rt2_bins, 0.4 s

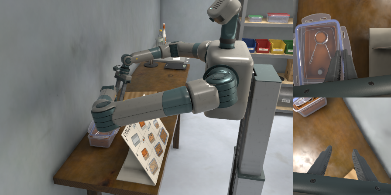R 693 -362 129, 21 26 -94, 78 -62 0, 56. L 610 -58 114, 6 -36 -93, -99 -16 0, 8. Base. Camera 142 1137 907, 21 -87 -44, -97 -22 -2

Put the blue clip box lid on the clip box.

0 128 128 128 128 128 128 145 128 123 122 128 130 114 255 128 128 128
